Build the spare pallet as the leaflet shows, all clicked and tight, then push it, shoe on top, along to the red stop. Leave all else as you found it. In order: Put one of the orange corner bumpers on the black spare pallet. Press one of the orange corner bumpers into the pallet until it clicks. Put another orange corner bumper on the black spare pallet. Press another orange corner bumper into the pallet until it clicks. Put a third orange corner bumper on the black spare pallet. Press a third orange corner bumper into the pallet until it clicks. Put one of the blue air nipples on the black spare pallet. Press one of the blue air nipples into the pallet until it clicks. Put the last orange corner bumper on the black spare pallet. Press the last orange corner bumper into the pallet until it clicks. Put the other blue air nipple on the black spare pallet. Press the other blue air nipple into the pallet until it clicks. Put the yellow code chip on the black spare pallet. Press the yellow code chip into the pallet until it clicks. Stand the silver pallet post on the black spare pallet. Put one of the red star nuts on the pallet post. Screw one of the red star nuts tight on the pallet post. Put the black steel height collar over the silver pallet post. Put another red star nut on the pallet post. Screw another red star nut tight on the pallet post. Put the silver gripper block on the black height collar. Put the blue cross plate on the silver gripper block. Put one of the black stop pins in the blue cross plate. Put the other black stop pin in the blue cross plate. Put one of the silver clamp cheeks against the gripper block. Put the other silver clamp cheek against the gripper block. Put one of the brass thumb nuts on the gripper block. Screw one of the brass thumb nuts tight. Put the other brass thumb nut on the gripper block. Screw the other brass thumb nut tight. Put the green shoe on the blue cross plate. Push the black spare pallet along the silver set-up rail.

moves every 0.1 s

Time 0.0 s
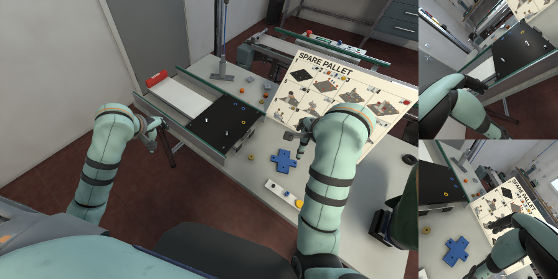C555 R560609328500600500532500595080t513490603i518589604m503590605e551617254 L455621341500600500468500405081t513510603i518411604m503410605e417620269 E518552

R500499499 L500498499
E490501
E467505
E442508
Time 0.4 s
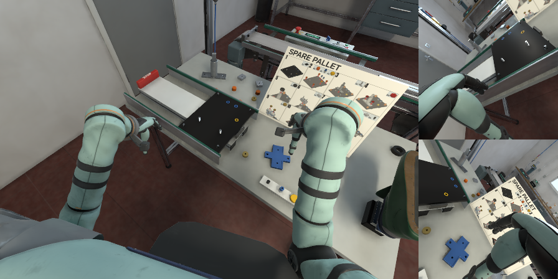C556 R552609332500600500524500597080t513490603i518589604m503590605e549616258 L447621337500600500476500403081t513510603i518411604m503410605e414620263 E514552

E430510
E442508
hold
L501499499
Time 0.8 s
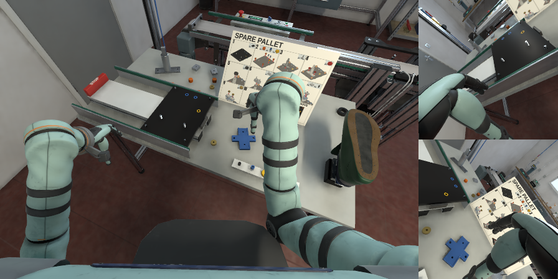C558 R528608343500600500501500600080t513490603i518589604m503590605e542616270 L425620324500600500499500400081t513510603i518411604m503410605e410620244 E501554

R501498499
hold
L501498499
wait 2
R513501499500502500500e515503501
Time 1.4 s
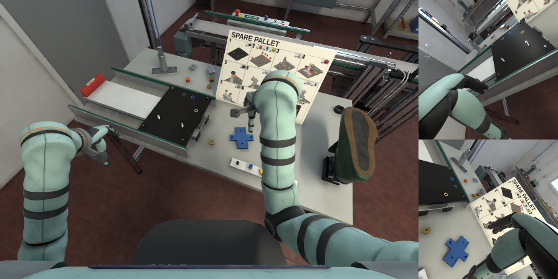C558 R527608343500600500500500600080t513490603i518589604m503590605e542616271 L424620323500600500499500400081t513510603i518411604m503410605e410620243 E500554

R527503500500506500500e532504502
R540506501500511500500e543504501
R549508501501515500500e550503499
R551511502501516501500e552501496
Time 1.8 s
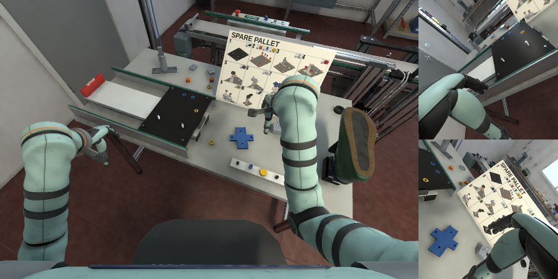C558 R543611344501600500516500599080t513490603i518589604m503590605e559617271 L424620323500600500499500400081t513510603i518411604m503410605e410620243 E500554

R548514502500516501500e541500491
R536515500500512500500e527500489
R522515499500507499500
R510509499
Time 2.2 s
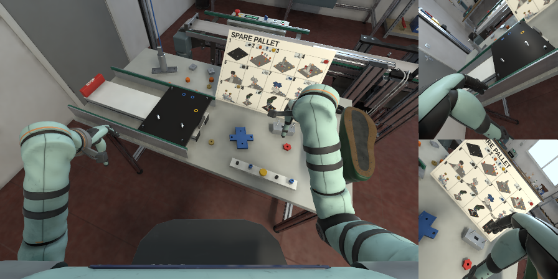C558 R558617344500600500533500594080t513490603i518589604m503590605e573618266 L424620323500600500499500400081t513510603i518411604m503410605e409620243 E500554

R503502499
hold
hold
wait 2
R500497499
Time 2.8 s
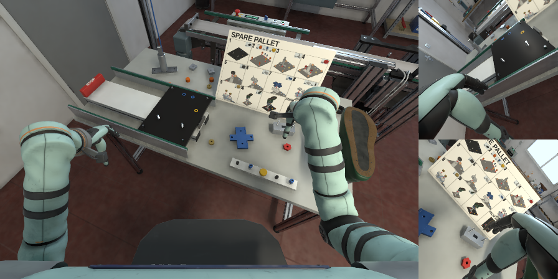C558 R560619344500600500534500594080t513490603i518589604m503590605e574618266 L424620323500600500499500400081t513510603i518411604m503410605e409620243 E500554

hold
hold
R500498499
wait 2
B503501496
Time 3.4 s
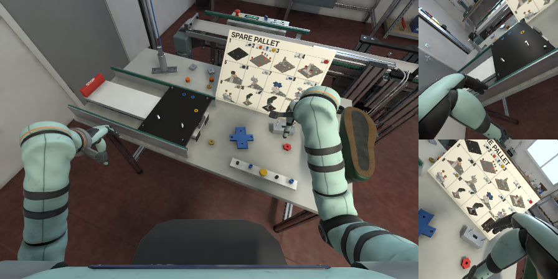C558 R560619344500600500534500594080t513490603i518589604m503590605e573618266 L424620323500600500499500400081t513510603i518411604m503410605e409620243 E500554

B513504485
B526509469
B537512455
R497502507 B547515444
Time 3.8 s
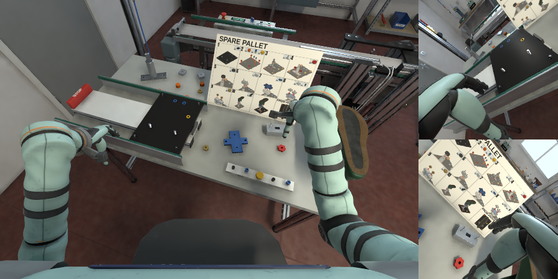C557 R560618346500600501534499594080t513490603i518589604m503590605e573618269 L424620324500600500500500400081t513510603i518411604m503410605e409620246 E500554

B553516437
B555517434
B554516436
B549515441
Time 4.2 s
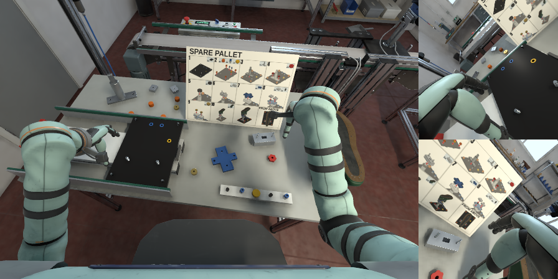C558 R560619344501600500534500594080t513490603i518589604m503590605e575618265 L424621323500600500499500400081t513510603i518411604m503410605e410620242 E500554

B540512452
B529509466
B516505481
hold
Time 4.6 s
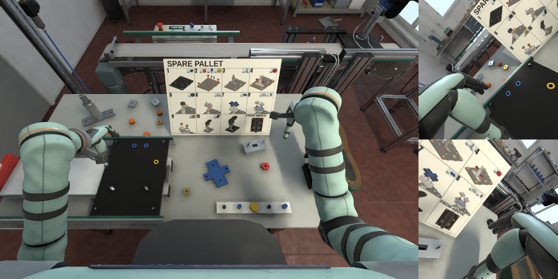C558 R560619343501600499534500594080t513490603i518589604m503590605e574618263 L424620321500600499499499400081t513510603i518411604m503410605e410620240 E500554

hold
hold
hold
hold
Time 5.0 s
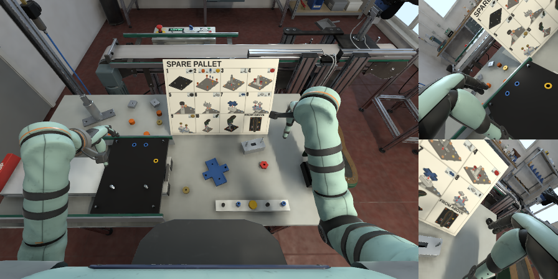C557 R560618345500600500534500594080t513490603i518589604m503590605e573618267 L424620323500600500500500400081t513510603i518411604m503410605e409620244 E500554

hold
hold
hold
hold
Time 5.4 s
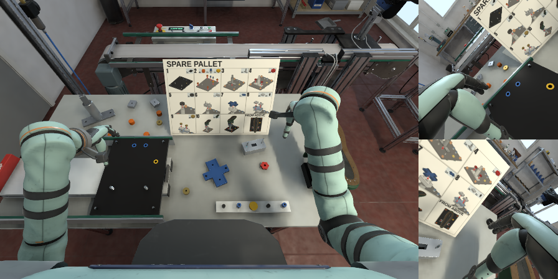C558 R560619344501600500534500594080t513490603i518589604m503590605e573618266 L424620323500600500499500400081t513510603i518411604m503410605e409620242 E500554

hold
R500502500 L500501500e495500500
R500509500e500509501 L500508500e484502499
R500516499e499519501 L500517500e477507499
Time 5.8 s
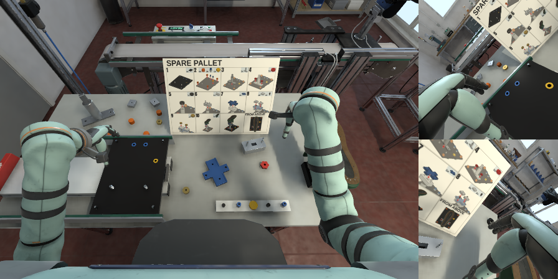C558 R560620344500600500534500594080t513490603i518589604m503590605e574618265 L424621323500600500500500400081t513510603i518411604m503410605e406618242 E500554

R500522499500500500500e499524501 L500522499e475510499
R500525499e500525500 L500524499e474509498
R501522499500500500500e500524501 L500522499e476508499
R501519499e499523502 L500520498e476506501
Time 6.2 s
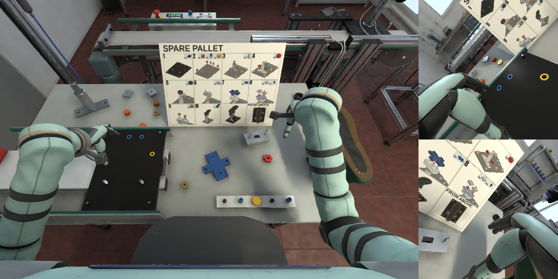C560 R560620340500600499534500594080t513490603i518589604m503590605e574618261 L424621319500600500500500400081t513510603i518411604m503410605e395612237 E500554

R500515499e497523504 L501516498e474502504
R500508499e494521507 L501508499e473497508
Le479491507
R501498499
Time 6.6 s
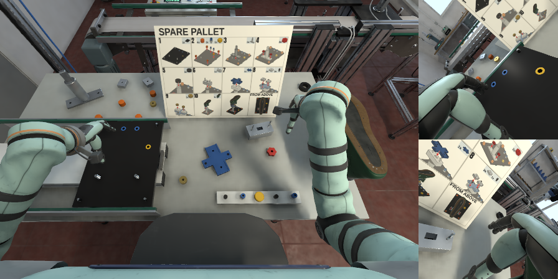C561 R560617336500600499534500594080t513490603i518589604m503590605e572618260 L424618315500600500500500400081t513510603i518411604m503410605e384603236 E500554

R501497498501500500500
hold
hold
hold
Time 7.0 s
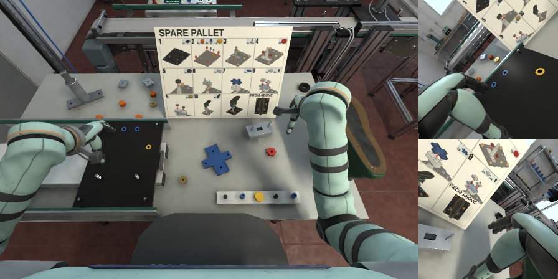C561 R560617337500600500534500594080t513490603i518589604m503590605e572618260 L424618315500600500500500400081t513510603i518411604m503410605e384603236 E500554

R500500500 L500499500i499500500m500511500
Li497500500m500533492
Li496500500m501548473
Li496500500m502540461
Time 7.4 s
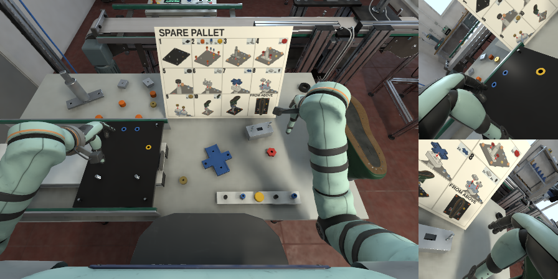C561 R560617337500600500534500594080t513490603i518589604m503590605e572618260 L424618315500600500500500400071t513510603i515411604m503442597e384603236 E500554

Lm502521466
Lm501506481
hold
hold
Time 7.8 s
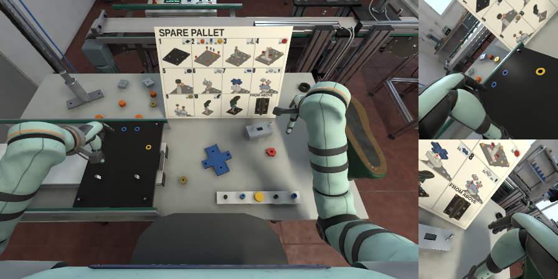C561 R560617337500600500534500594080t513490603i518589604m503590605e572618260 L424618315500600500500500400060t513510603i513412604m505463563e384603236 E500554

L493490508500503500500t500496501i500505501m500500499
L485482520500507500500t500490501i500510501
L476481533500512500500t500488501i500512501
L469483542500517500500t500487500i500509499e490483528
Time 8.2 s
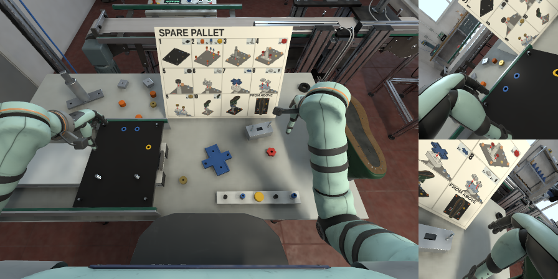C561 R560617337500600500534500594080t513490603i518589604m503590605e572618260 L418613324500600499489499401047t513502605i513423606m505463563e379597243 E500554

L465488546501521500500t500488500i500508499e496488531
L464495547501524500500t500488500i500510500e501491534
L465507546501524500500t500495500i500505500e508494537
L468519543501523500500t501484498i501516498m500500498e514497539
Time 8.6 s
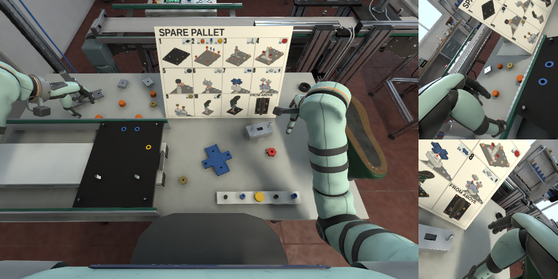C561 R560617336500600500534500594080t513490603i518589604m503590605e573618259 L402612345501600499455499411029t513489605i513433606m505463563e380592258 E500554

L475534534501522501500t500498500i500503500m500501500e519503535
L483545524501519501500t500498500m500500501
L491543513501513501500i499496501m500500501
L498533504501508501500
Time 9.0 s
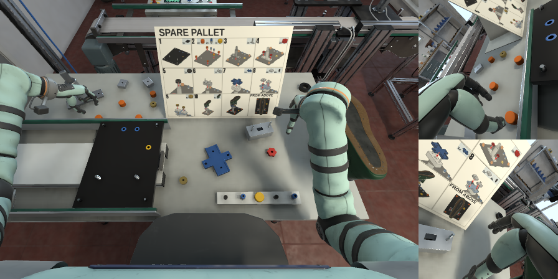C561 R560617336501600500534500594080t513490603i518589604m503590605e573618259 L394627356501600499433500426022t513485604i513437605m505464563e388593271 E500554

L500518500501504501500
L501504499
hold
L501499499
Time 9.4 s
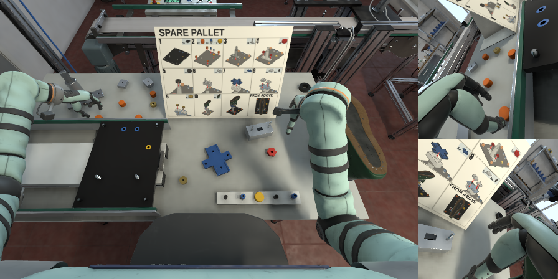C561 R560617336500600500534500594080t513490603i518589604m503590605e572618259 L393634357501600500429500429023t513485604i513436606m505463563e389595272 E500554

L501501499
L501508499500500501500
L500516498
L500517498
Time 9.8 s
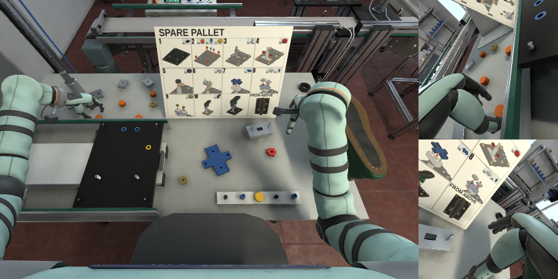C561 R560617336500600500534500594080t513490603i518589604m503590605e572618259 L393639357500600500429500429023t513485604i513436606m505463563e391596272 E500554

L501514498
L501508499
hold
hold
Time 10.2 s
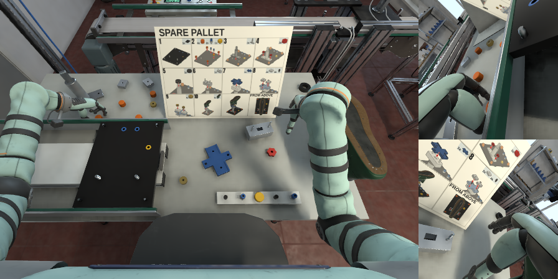C561 R560617336500600500534500594080t513490603i518589604m503590605e572618259 L393643357500600500429500429023t513485604i513436606m505463563e392597272 E500554

Lt500497500i500504500
Lt500495500i500506500
Lt500495500i500506500
Lt500495500i500506500
Lt499496500i500506500
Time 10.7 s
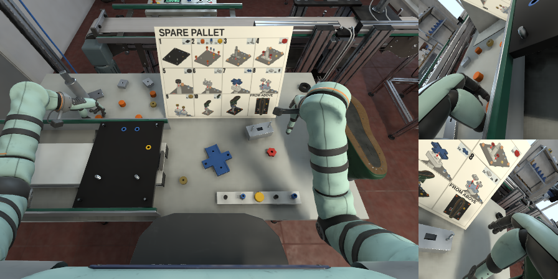C561 R560617336500600500534500594080t513490603i518589604m503590605e572618259 L393643357500600500429500429015t513480604i513442606m505463563e392597272 E500554

Lt499496500i500506500
Lt500496500i501507500
Lt501497499i501505498
Lt501492498i501509497m500500498
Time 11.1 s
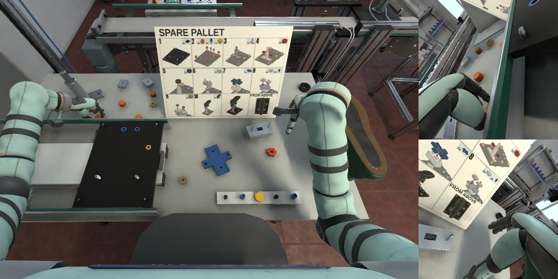C561 R560617336500600500534500594080t513490603i518589604m503590605e572618259 L393643357500600500429500429011t513478605i513446606m505463563e392597272 E500554

Lt501487496i501512495m500500497
hold
Li502512496m500500497
Lm500500497
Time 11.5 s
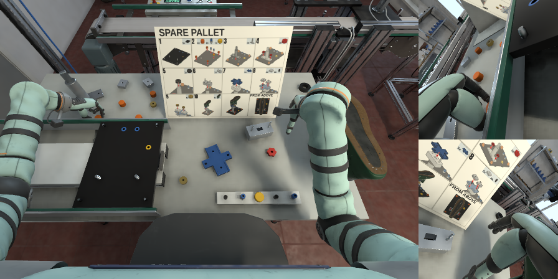C561 R560617336500600500534500594080t513490603i518589604m503590605e572618259 L393643357500600500429500429010t513477604i513447605m505463559e392597272 E500554

Lt501488497
hold
Lm500500497
hold
L501497499
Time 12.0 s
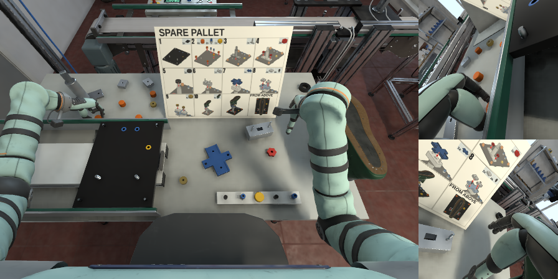C561 R560617336500600500534500594080t513490603i518589604m503590605e572618259 L393643357500600500429500429010t513477604i513447605m505463555e392597272 E500554

L501496498m500500498
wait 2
Lm500499499
hold
L501493499
